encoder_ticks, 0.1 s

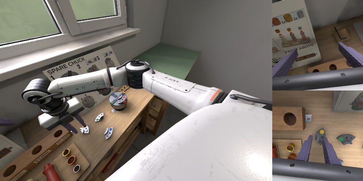R joints 82 -3 -88 72 -99 90 64, 450 83 53, 0 0 -100, 20 -98 0, 32. L joints 66 67 -53 125 -121 91 60, 506 321 193, 57 10 -82, 17 -98 0, 128. Torso joints 315. Base. Camera 137 -45 506, 58 -40 -71, -56 -83 0
2977,2008,1048,2866,927,3070,2771,32,2802,2806,1442,3467,675,3082,2732,128,315,0,0,2048

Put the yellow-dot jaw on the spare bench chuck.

2966,2008,1039,2863,917,3059,2771,32,2802,2806,1442,3467,675,3082,2731,128,315,0,0,2048
